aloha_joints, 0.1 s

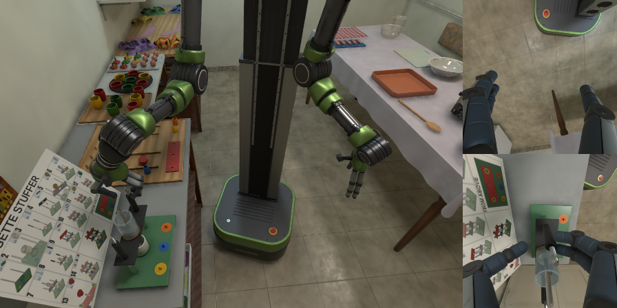R joints 4 11 90 -34 -81 -120, 566 -319 200, -1 1 -100, -43 90 1, 37, tips 0 -26 130, 12 27 133, -12 29 134. L joints 47 -18 90 -28 -100 -45, 172 390 24, 0 0 -100, -100 0 0, 126, tips 0 75 145, 12 -74 147, -12 -74 147. Torso joints 816. Base. Camera 910 116 809, -68 -20 -70, -26 96 -2
[0.818, -0.317, 1.572, -0.493, -1.753, -0.781, 1.00, 0.000, 0.075, 0.145, 0.012, -0.074, 0.147, -0.012, -0.074, 0.147, 0.077, 0.200, 1.563, -0.595, -1.410, -2.103, 0.29, 0.000, -0.026, 0.130, 0.012, 0.027, 0.133, -0.012, 0.029, 0.134, 0.816, 0.000, 0.000, 0.000]

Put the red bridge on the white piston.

[0.840, -0.329, 1.586, -0.498, -1.740, -0.799, 1.00, 0.000, 0.075, 0.145, 0.012, -0.074, 0.147, -0.012, -0.074, 0.147, 0.078, 0.180, 1.600, -0.594, -1.418, -2.109, 0.41, 0.000, -0.035, 0.133, 0.012, 0.034, 0.134, -0.012, 0.035, 0.133, 0.816, -0.028, 0.004, 0.000]
